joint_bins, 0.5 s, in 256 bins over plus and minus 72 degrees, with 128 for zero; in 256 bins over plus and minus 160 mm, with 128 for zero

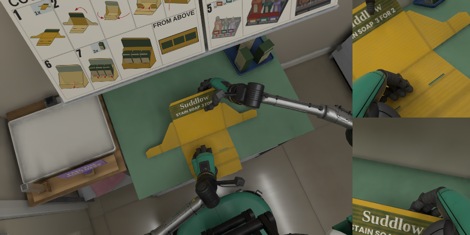R joints 78 41 -80 93 61 -53 78, 589 -59 132, -6 51 -86, 97 -16 -16, 50, tips 15 14 124, 21 79 125, 4 79 125, -12 80 122, -28 82 109. L joints 49 42 -78 123 20 -66 75, 386 0 19, -5 -21 -98, -97 22 0, 80, tips 15 0 124, 21 -94 126, 4 -95 125, -12 -95 121, -28 -95 107. Torso joints 270. Base. Camera 327 168 1134, 24 -11 -97, -42 -91 0

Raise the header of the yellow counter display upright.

131 123 126 118 137 126 124 104 128 133 128 128 124 128 129 124 128 128 124 128 128 123 128 128 128 128 128 128 128 128 209 128 128 128 128 128 128 128 129 129 128 128 128 128 128 128 128 128 128 128
